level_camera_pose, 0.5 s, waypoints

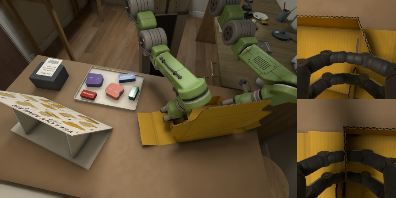R 139 597 328, -5 97 24, 97 -1 24, 0, tips 18 -8 130, 18 6 131, -18 6 131, -18 -8 131. L 367 579 351, -31 92 24, 94 25 25, 0, tips 18 4 130, 18 -5 130, -18 -6 129, -18 4 129. Base. Camera 642, 5 82 56, 100 -6 0
R535649332495597524597499524000t500500500i500500500m500500500r500500500 L592645338469592524594525525000t500500500i500500500m500500500r500500500 B500500500

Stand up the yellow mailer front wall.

R535650332494596527597499524000t500512492i499480486m500478482r500523483 L592644337468590530593524527000t501488492i500520485m500519487r500482487
